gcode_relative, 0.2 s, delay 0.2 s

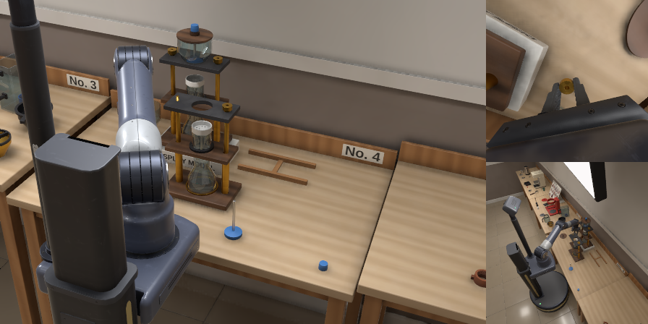R 620 326 797, 0 0 -100, -72 69 0, 26. Base. Camera -970 -592 1878, 79 27 -55, 35 -94 4

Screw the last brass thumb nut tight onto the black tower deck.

G91 G1 X-21.1 Y-13.4 Z47.7 A-0.1 B0.0 C18.1 S1.0
